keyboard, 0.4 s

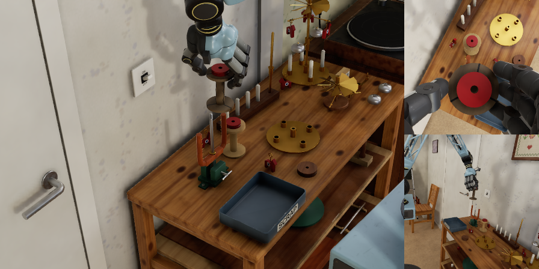R 4 853 1413, 10 90 41, 97 0 -24, 65, tips 0 -42 176, 30 36 177, 0 46 179, -30 36 177. Camera 1223, -3 59 80, 100 4 0

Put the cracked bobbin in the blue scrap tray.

> d37 f61 s42 q3 x15 index 0 -1 1 ring 0 -1 0
